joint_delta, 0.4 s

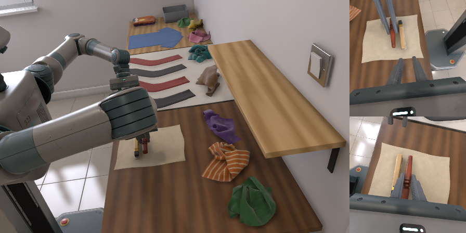R joints 110 11 -121 120 -97 28 19, 445 125 801, -2 50 -86, 100 4 0, 21. L joints 75 86 -79 135 -69 61 -46, 386 282 839, 2 -58 -81, -100 -3 -1, 30. Torso joints 559. Base. Camera 564 -809 1528, 2 83 -56, 99 -10 -11

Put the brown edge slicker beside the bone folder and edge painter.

R484493487497460492527494 L500506501499504504493500 T499
